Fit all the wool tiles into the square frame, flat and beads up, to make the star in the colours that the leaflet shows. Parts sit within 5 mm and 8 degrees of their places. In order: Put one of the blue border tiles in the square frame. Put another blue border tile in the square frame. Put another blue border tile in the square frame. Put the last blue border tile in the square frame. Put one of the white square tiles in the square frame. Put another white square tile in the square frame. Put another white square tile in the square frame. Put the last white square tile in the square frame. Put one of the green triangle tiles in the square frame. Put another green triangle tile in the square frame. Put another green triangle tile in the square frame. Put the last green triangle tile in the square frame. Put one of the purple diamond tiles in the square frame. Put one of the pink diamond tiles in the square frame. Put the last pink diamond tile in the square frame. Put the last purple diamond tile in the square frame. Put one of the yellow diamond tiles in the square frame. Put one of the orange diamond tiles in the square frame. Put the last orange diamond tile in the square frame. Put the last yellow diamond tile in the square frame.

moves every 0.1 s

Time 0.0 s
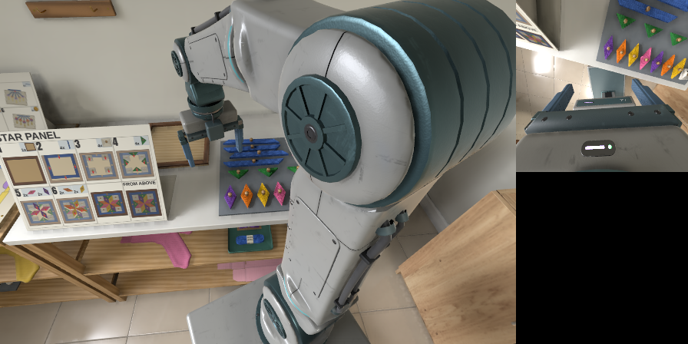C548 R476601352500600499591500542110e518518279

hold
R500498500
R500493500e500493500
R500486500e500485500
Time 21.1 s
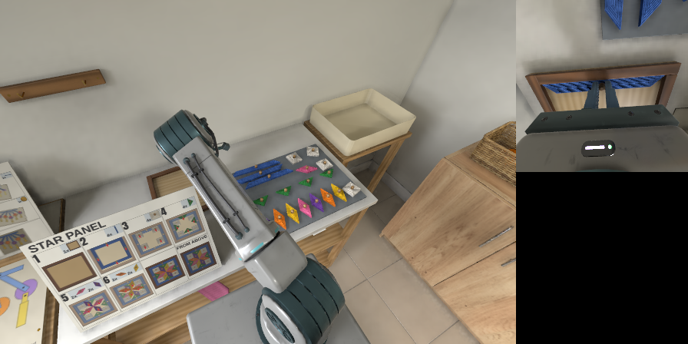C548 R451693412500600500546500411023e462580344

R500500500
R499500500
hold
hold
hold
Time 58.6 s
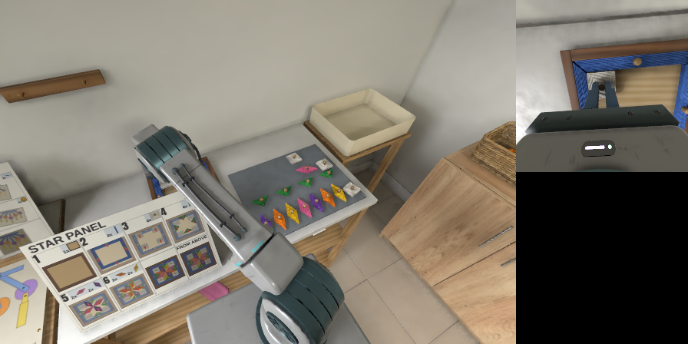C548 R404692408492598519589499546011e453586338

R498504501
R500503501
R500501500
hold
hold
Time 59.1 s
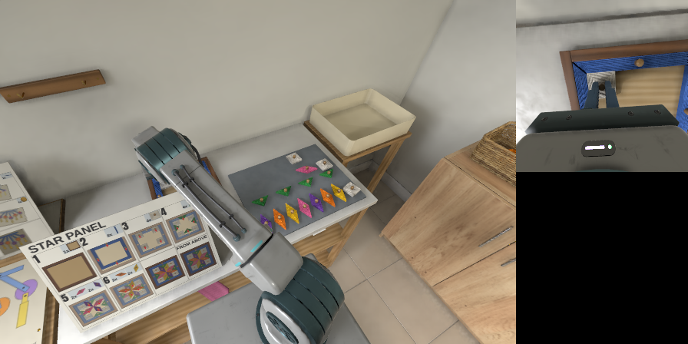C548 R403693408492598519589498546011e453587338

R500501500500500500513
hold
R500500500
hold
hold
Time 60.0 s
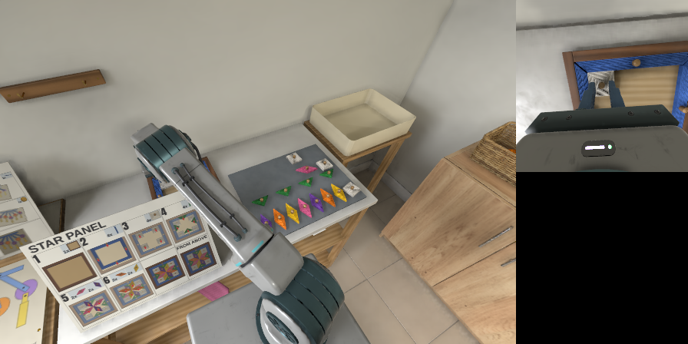C548 R404689408492598519589498546024e453585338

R532483508
R545488512499500499500
R551493513498500499500e523480510
R553497513
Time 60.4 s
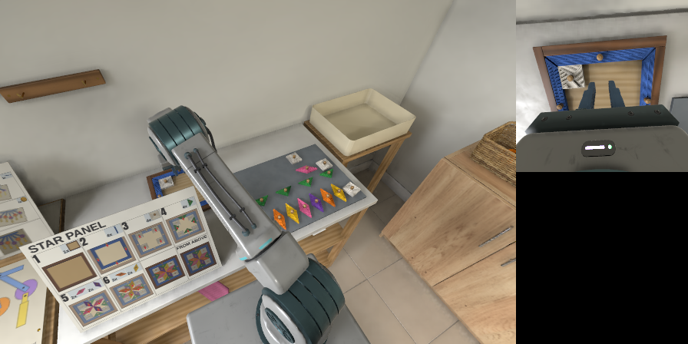C548 R423685413493598517589498546024e461575341

R553499514498499499500
R554499514497499499500
R554500514497500498500
R554500514498500498500
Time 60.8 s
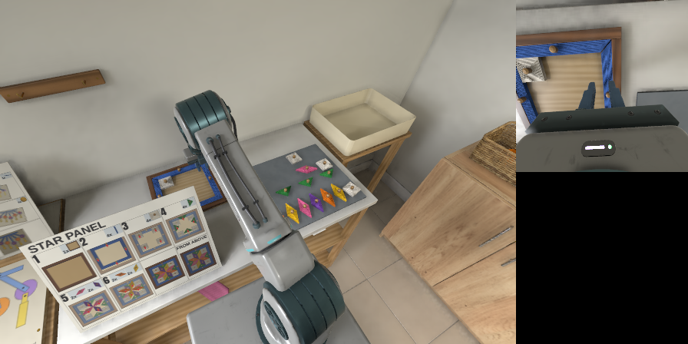C548 R446685419495599513588498547024e473570348

R553500513498500499500
R553499514498500499500
R554500514498499499500
R554500514498499499500
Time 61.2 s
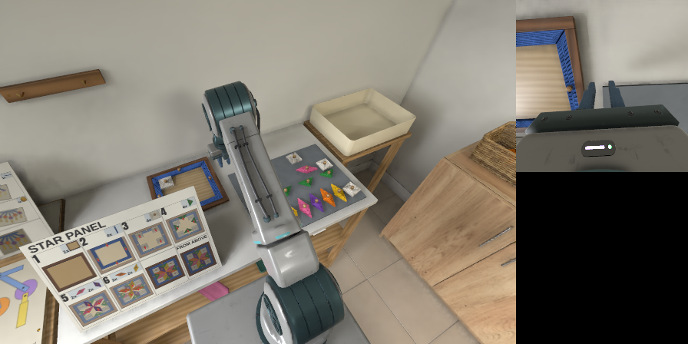C548 R469684425496599510588499548024e486568353

R554500514498500499500
R554500514498500498500
R554500514497500498500
R553500514
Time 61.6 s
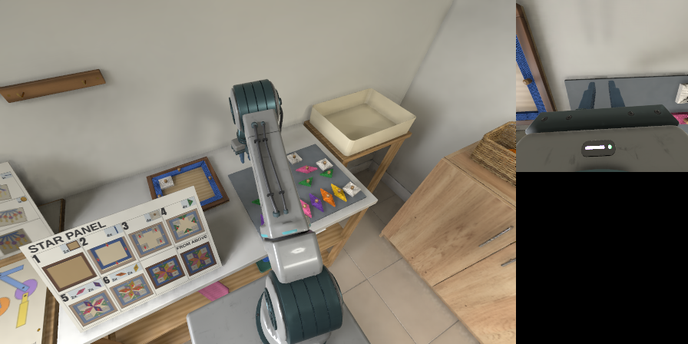C548 R491684430498600507588499548024e499569358

R554500513498499499500
R554499513498499499500
R554499514498500499500
R553500514498500499500
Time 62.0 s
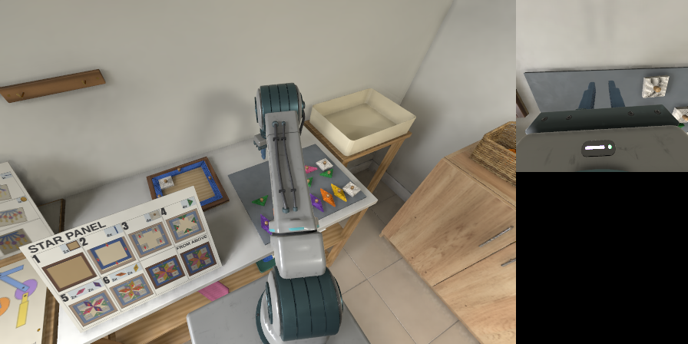C548 R514684436499600504587499549024e512573362

R553501514498499498500
R553501513498499498500
R552502513498500499500
R544503511
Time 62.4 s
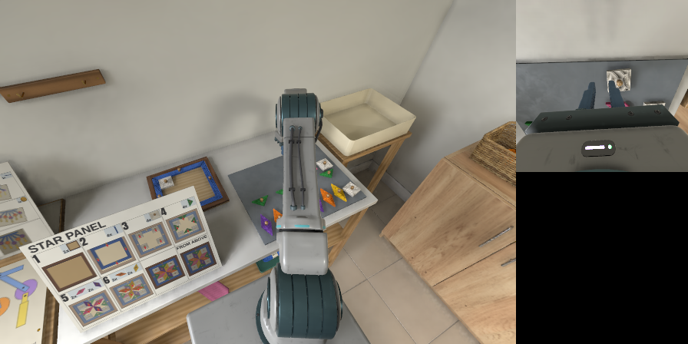C548 R536685441501600500587499549024e524580366

R533505508499500499500
R518506505
R507508502
hold
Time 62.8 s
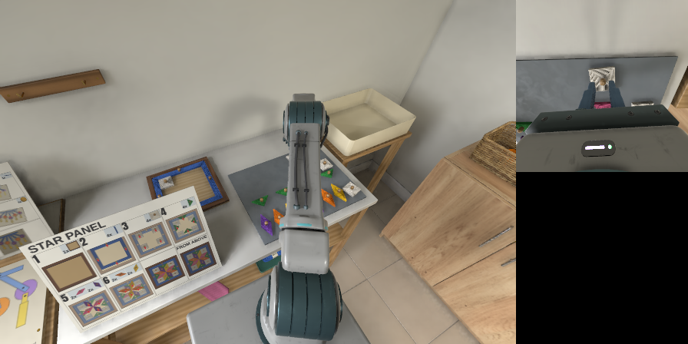C548 R543688443501600500587499550024e529586367

hold
hold
R500500500
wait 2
R501506500
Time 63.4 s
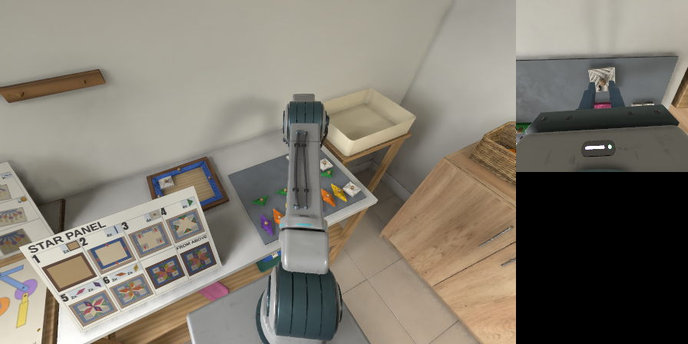C548 R543688443501600500587499550024e529586367

R502512500
R502514500
R501511500
hold
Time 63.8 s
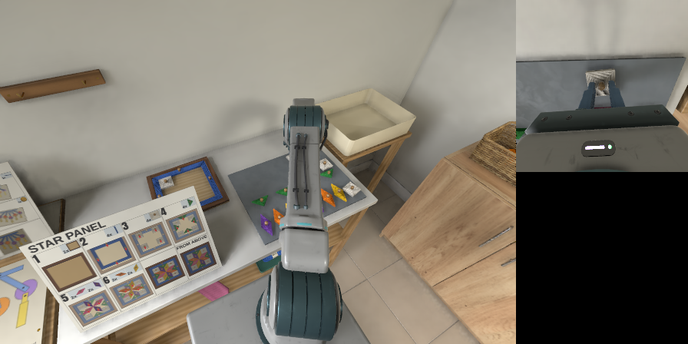C548 R544693443501600500587499550024e529590368

hold
R499500500
hold
hold
hold
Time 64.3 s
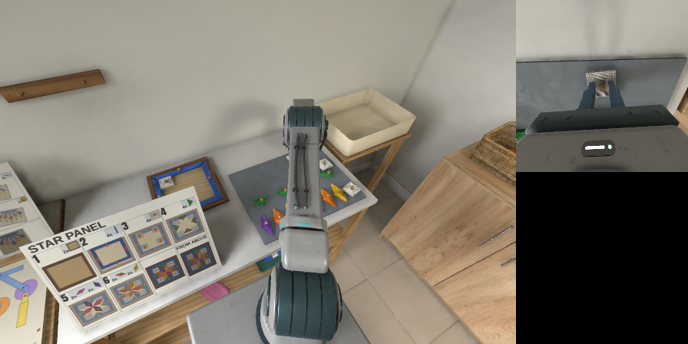C548 R543693443501600500587499550024e529590368

R500499500500500500476
hold
hold
hold
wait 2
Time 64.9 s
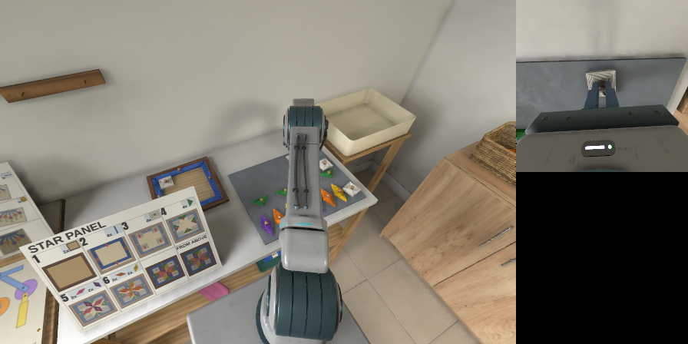C548 R543693443501600500587499550012e529590368

R500493500
R498484499
R486477497
R472476494
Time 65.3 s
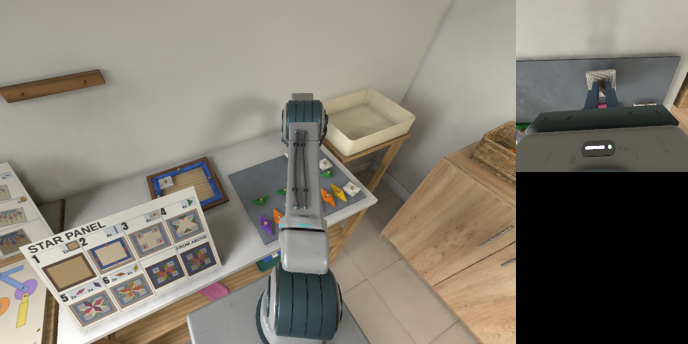C548 R539686443501600500587499549012e528585367

R457481492
R448489490e467481493
R443496489
R443498489500501500500
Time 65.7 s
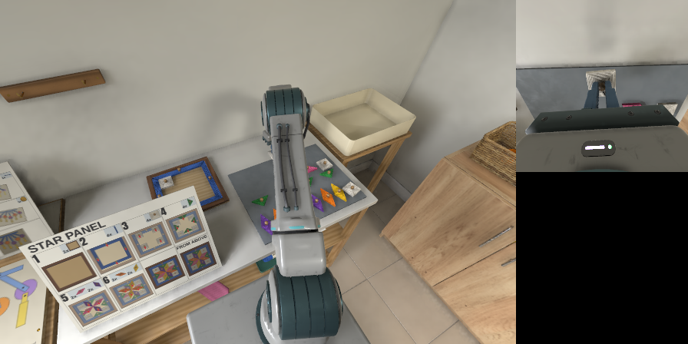C548 R518682438502600500587498549012e516577364

R443499489
R443500489500501501500
R443500488
R443500489
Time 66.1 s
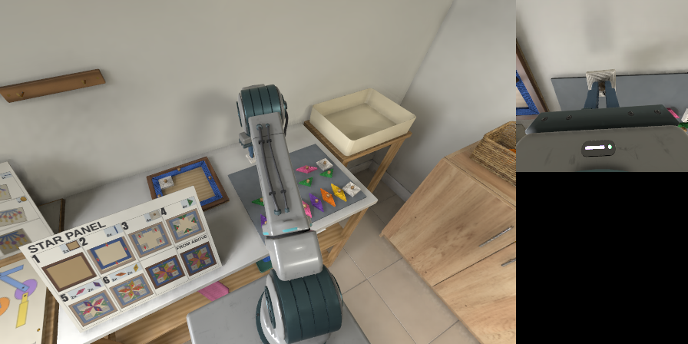C548 R494682434501600500588499548012e502574361

R443500489500501500500
R443501489
R443500489
R444500489500501501500
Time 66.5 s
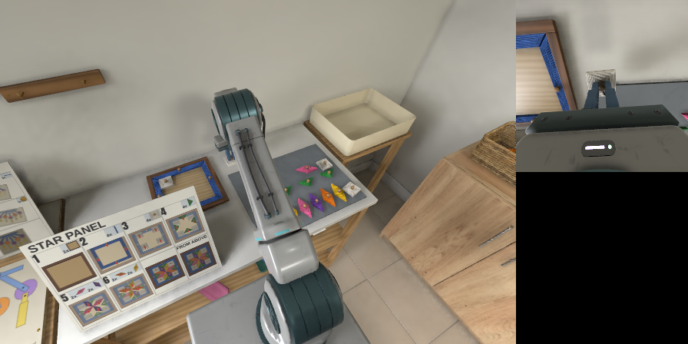C548 R470682429501600500588499547012e489575358

R444500489
R443500489500501500500
R443501488
R445503489500501500500
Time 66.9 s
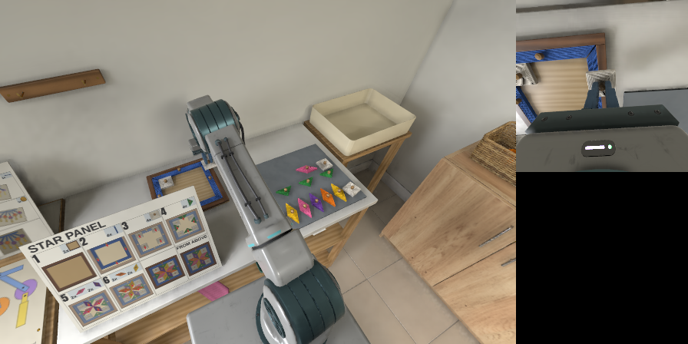C548 R446682424501600500589499546012e477579354

R455504491
R467506494
R482508497500500501500
R493509499
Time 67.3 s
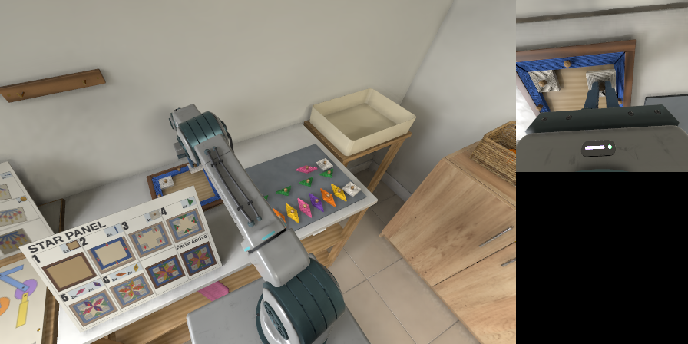C548 R434685422501600500589499545012e470586353

hold
hold
hold
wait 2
R500507500
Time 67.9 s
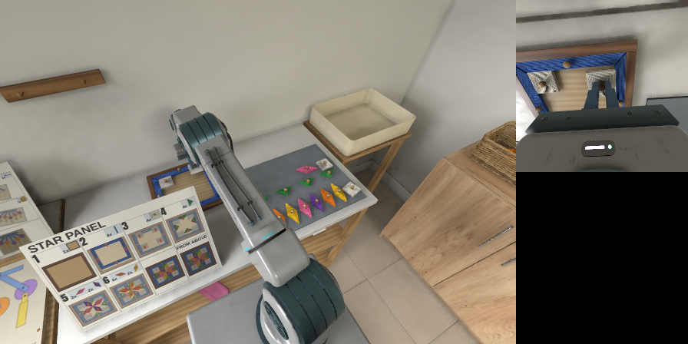C548 R434686422501600500589499545012e470587353

R500513500500500499500
R500515500
R500512500
R501508502
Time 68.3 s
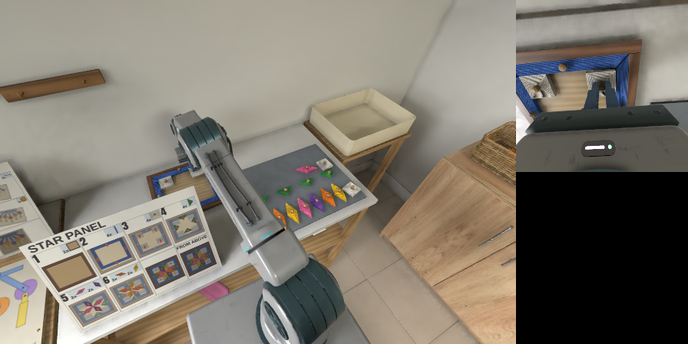C548 R433691422502600500589498545012e469591354

R502506503
R501505502
R501503501
R501502500
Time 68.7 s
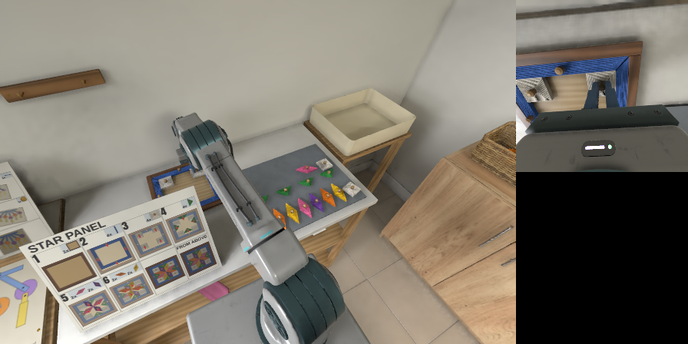C548 R434693423502600500589499545012e469593354

hold
hold
R500501500500500500513
hold
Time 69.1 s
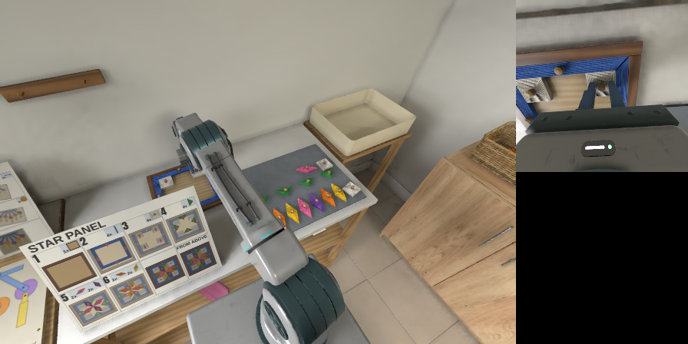C548 R434694423502600500589498545025e469593354

hold
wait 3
R500492500
R503484500
R516479501
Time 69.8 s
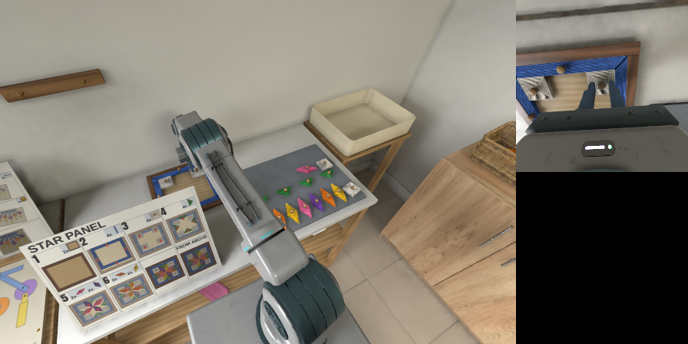C548 R434691423501600500589499545025e469591354

R532481502
R545486504
R552492504
R555497504
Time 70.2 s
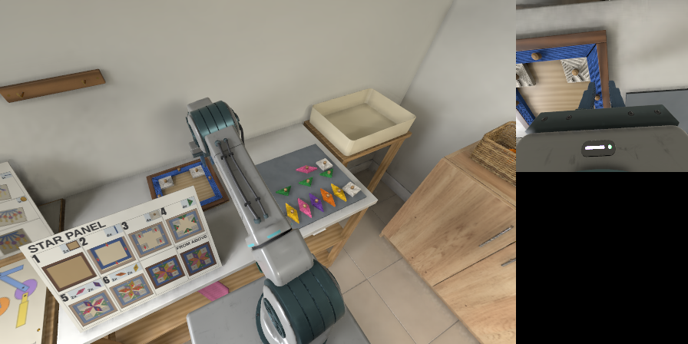C548 R451685424501600500589499545025e478579355

R555498504
R555499504500499500500e524486505
R555499504e525488505
R555500504
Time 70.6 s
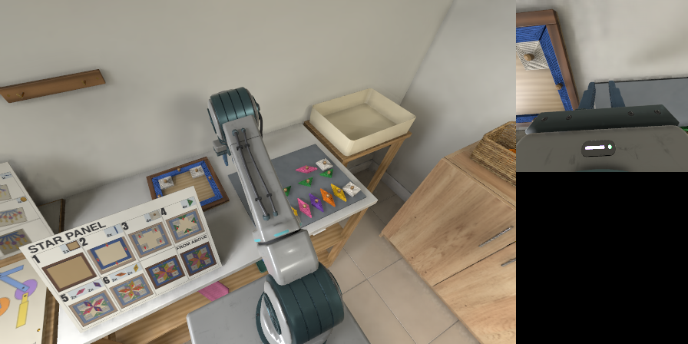C548 R475684426501600500589499546025e489573357

R555500505
R555500505
R555500504
R555499504500499499500
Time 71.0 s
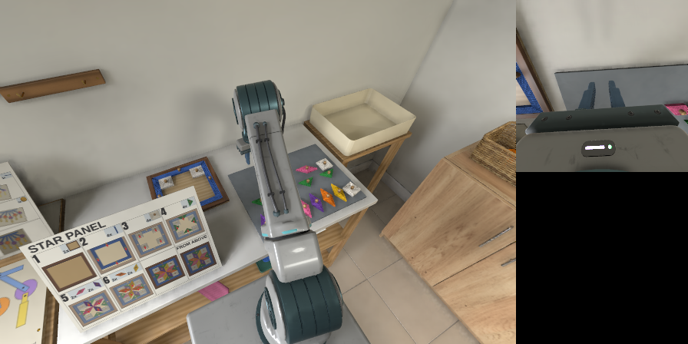C548 R498684428501600500589499546025e502570359

R555500504
R555500504
R555500504
R555499504
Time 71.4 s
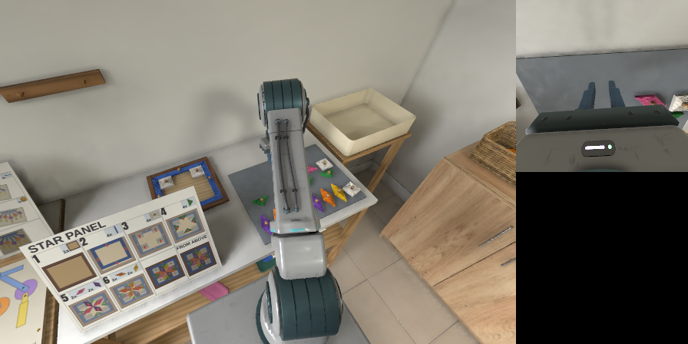C548 R521684429501600500588499547025e515570361

R555500504
R556500504500499500500
R556500504
R555500504
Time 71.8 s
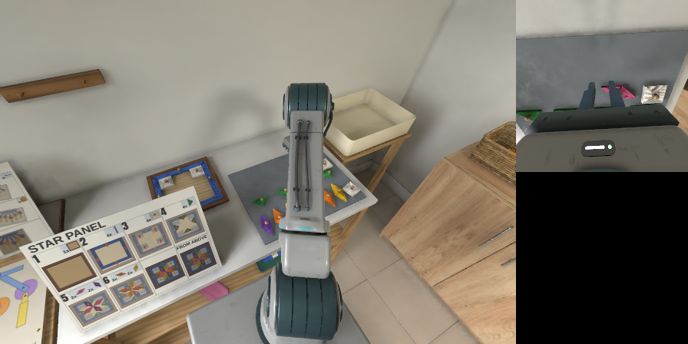C548 R544684431501600500588499548025e529573362

R555500504
R555501504
R554502503
R545503503
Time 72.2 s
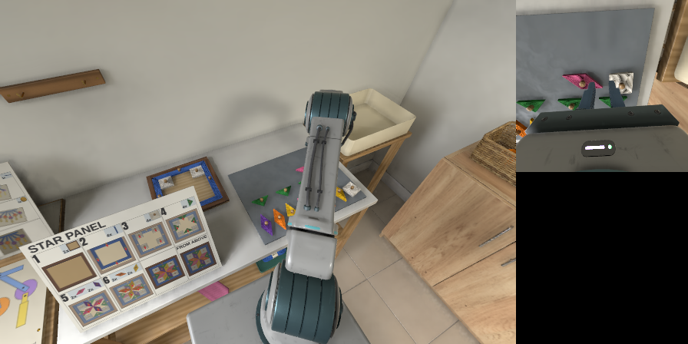C548 R567685432501600500588499548025e542579362

R533504503
R518507501
R507507501
R501505500
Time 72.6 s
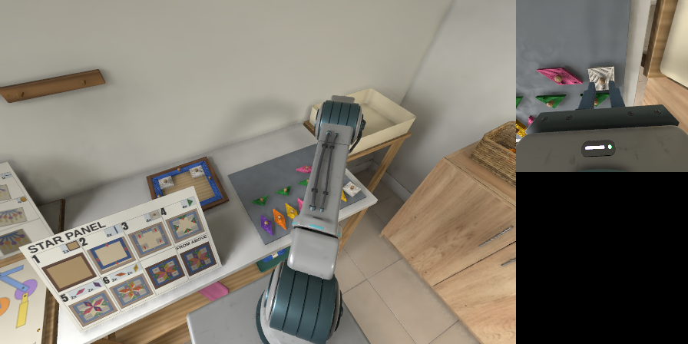C548 R577687433501600500588499548025e548584363

hold
hold
R500500500
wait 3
R500506500500499500500
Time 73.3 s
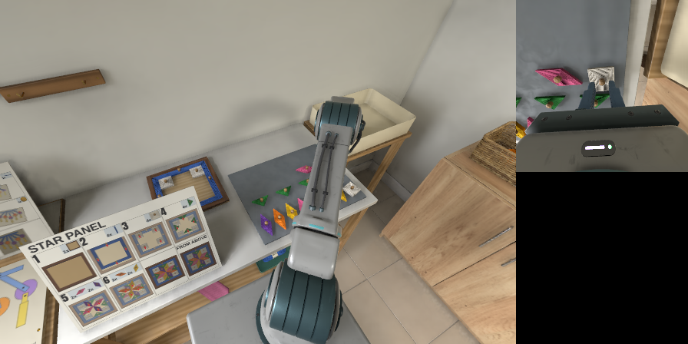C548 R577688433501600500588499548025e548584363

R500511500
R500513500
R500511500
hold
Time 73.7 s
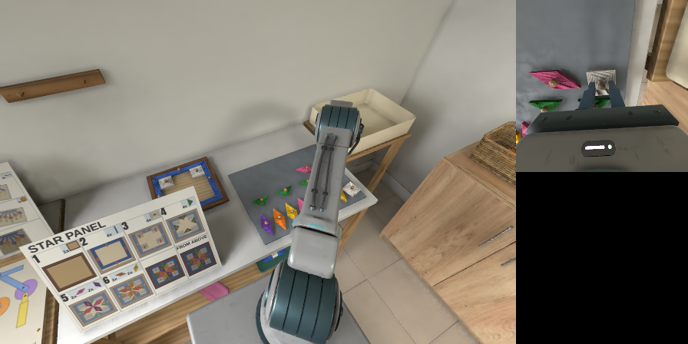C548 R577692433501600500587499548025e548587364

R500502500
hold
hold
R500500500500500500476
hold
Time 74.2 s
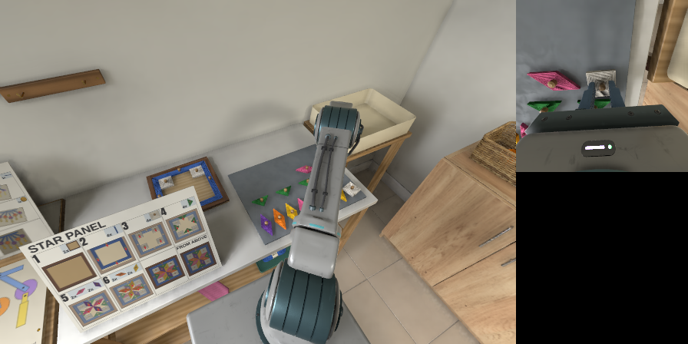C548 R577693433501600500587499548013e548588364

hold
hold
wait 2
R500488499
R497476499
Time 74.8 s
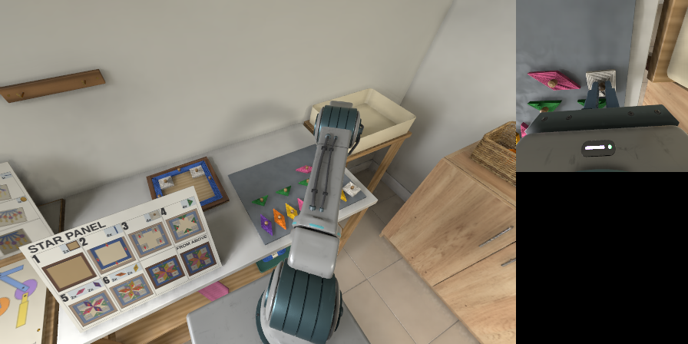C548 R577692433501600500587499548012e548587363

R481473494
R463479488
R451487485
R447493484
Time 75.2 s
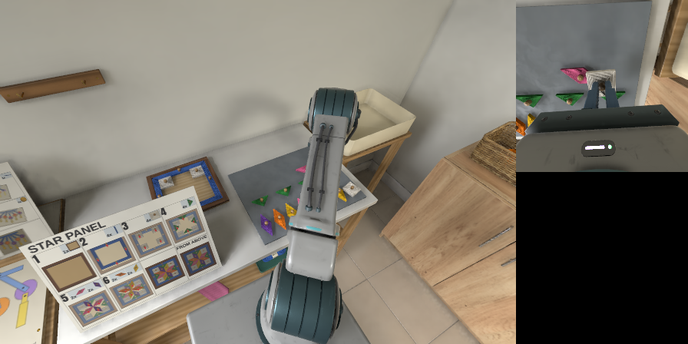C548 R564682429501600500588499548012e540573360

R446498483
R446499483
R447500483499501501500e467484494
R447500483e467486494
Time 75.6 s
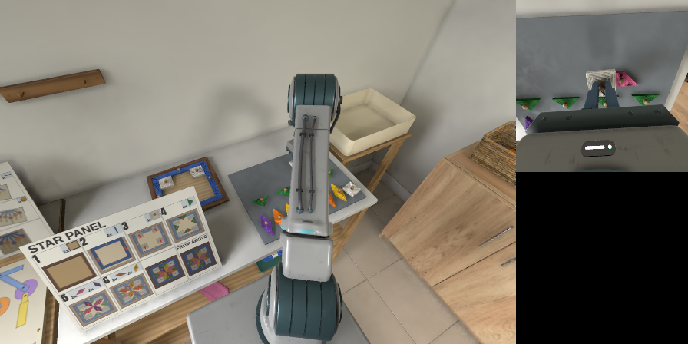C548 R541682422501600500588499548012e527564358

R447500483
R446500483
R446500483
R447500483
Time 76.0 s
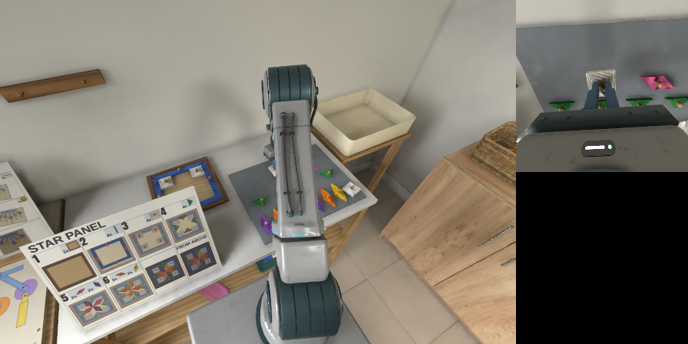C548 R519682415501600500588499547012e514559355

R447499483
R447500483
R446500483
R446500483500501500500
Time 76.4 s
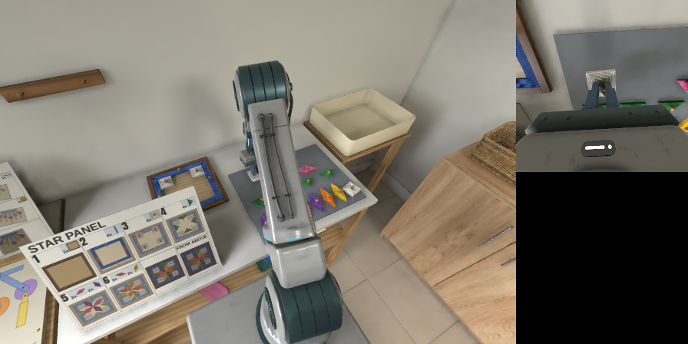C548 R496682408501600500588499547012e501557350

R447500483
R447500483
R447500483
R447500483
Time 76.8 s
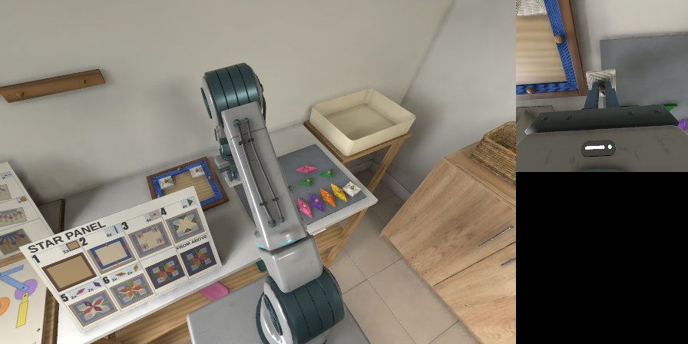C548 R474682401501600500589499546012e487556345

R447501483
R449503484
R457505486
R469506490500501501500
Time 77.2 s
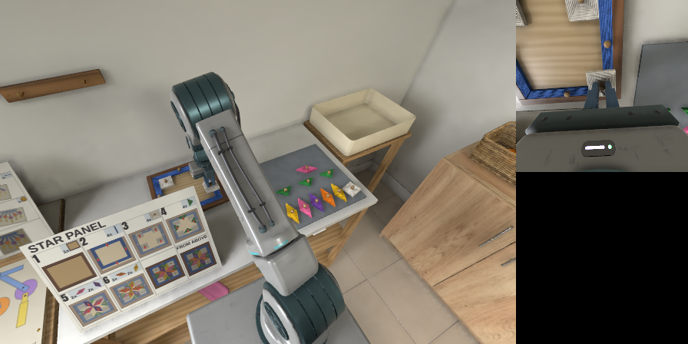C548 R453683394501600500589499546012e476559341

R484508495
R494508499
R499505500
R500502500
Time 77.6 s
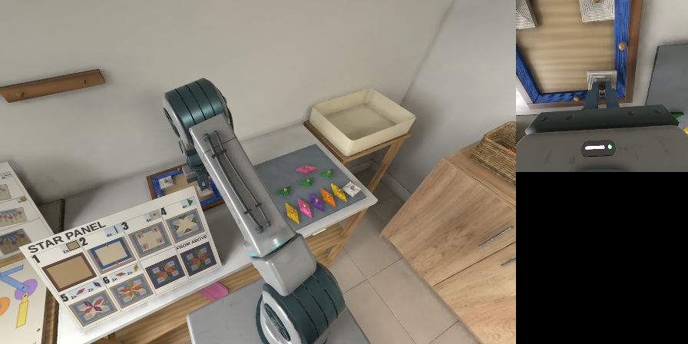C548 R448686393501600500589499546012e473561340

hold
hold
hold
R501506500500495499500
R501512500500491499500
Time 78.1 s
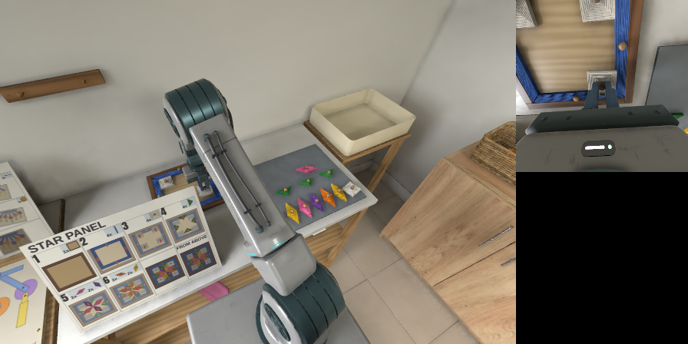C548 R448687393501600500588499548012e473562341

R500514500500493499500
R500511500
R502508498
R503506499
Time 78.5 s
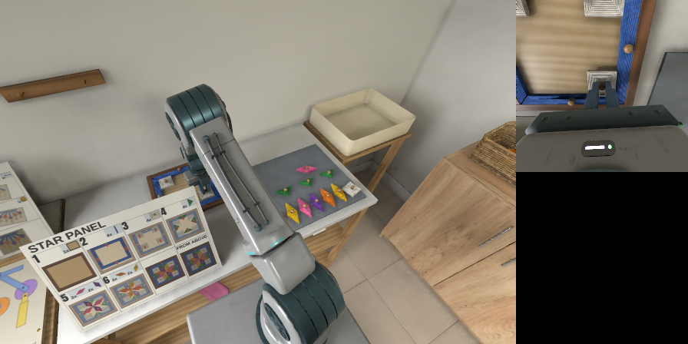C548 R449692393502600500585498553012e472565343

R503504500
R501504500
hold
hold
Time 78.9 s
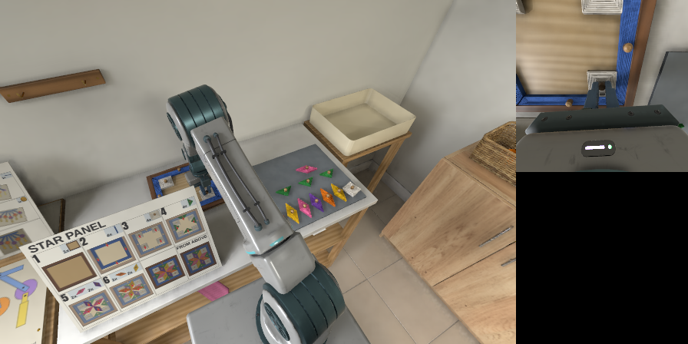C548 R449693393502600500585499553012e472565344

R500500500
hold
hold
hold
R500500500500500500512
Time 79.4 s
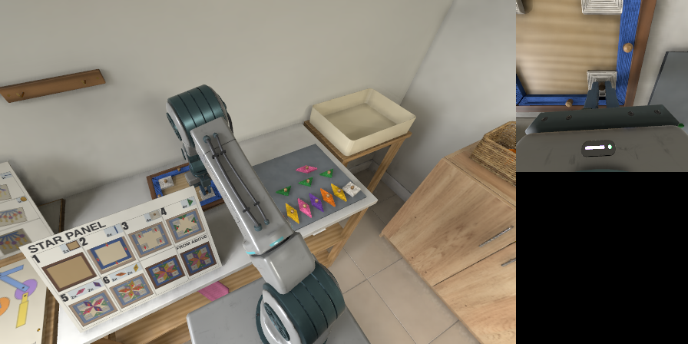C548 R449693393502600500585498553012e472565343

hold
hold
hold
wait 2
R500493500
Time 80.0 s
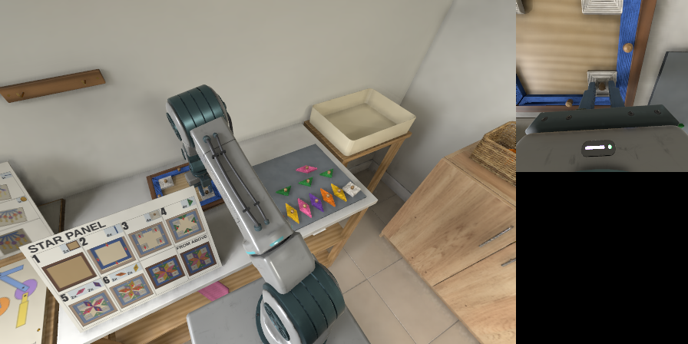C548 R450693393502600500585498553024e472565343

R503485500
R517480500
R534482501500499500500
R547487502
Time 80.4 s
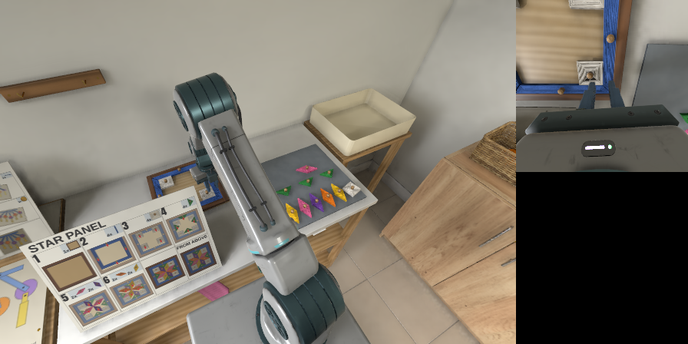C548 R459686393502600500584498554024e477559342

R554492502500499500500
R557496502500498500500
R558499503
R558500503500499500500
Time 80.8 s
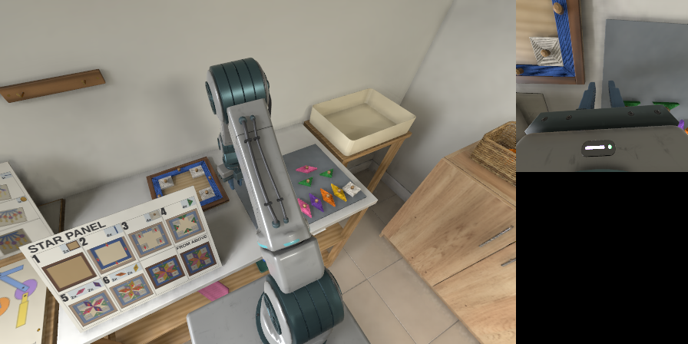C548 R483684394501600500583499556024e492553345

R557500502500498500500
R557499502
R558500502499499499500
R558500503499499499500
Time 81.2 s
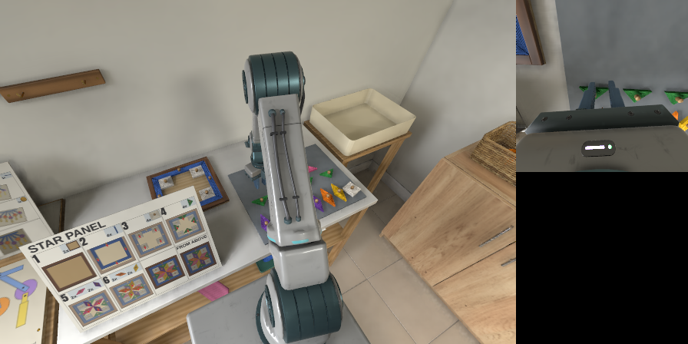C548 R507684395502600500582499558024e507551347

R557500503500498500500
R557499502
R558500502500498500500
R558500503
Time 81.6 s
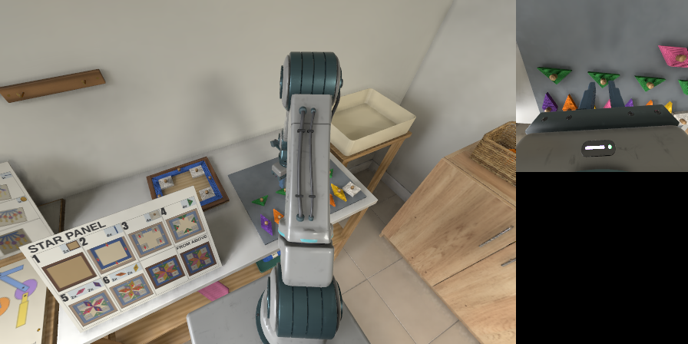C548 R531684396501600500580499560024e523551348

R557500502500499499500
R557500502500499499500
R557500502500498500500
R558500503500498500500
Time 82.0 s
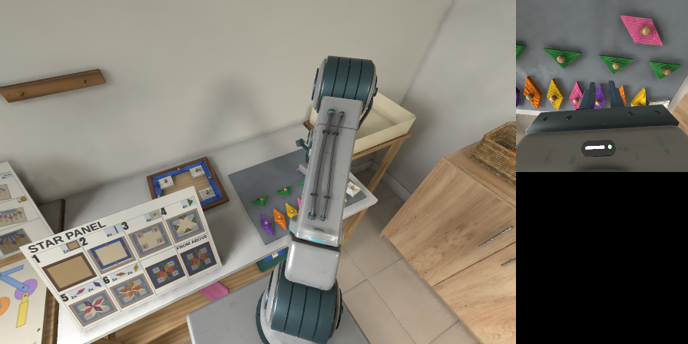C548 R556684396501600500579500562024e539553348

R558499502
R557500502500499500500
R557500502500498500500
R558501502
